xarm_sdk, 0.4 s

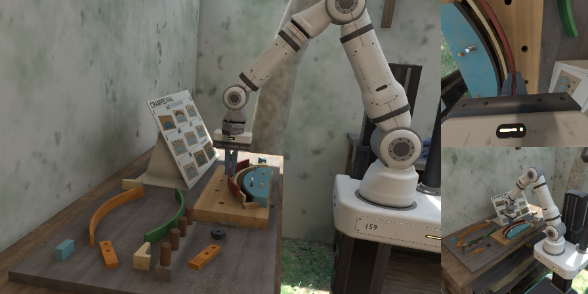R 97 -450 104, 0 0 -100, 9 -100 0, 6. Base. Camera 1165 -223 457, -94 -23 -25, -26 96 7
arm.set_servo_cartesian([97.2, -449.6, 104.4, -180.0, 0.1, 5.3])
arm.set_gripper_position(48)
base.move(0.0, 0.0, 0.0)

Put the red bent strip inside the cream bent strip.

arm.set_servo_cartesian([96.6, -447.2, 86.8, -180.0, 0.1, 5.3])
arm.set_gripper_position(2)
base.move(0.2, 0.0, 0.0)
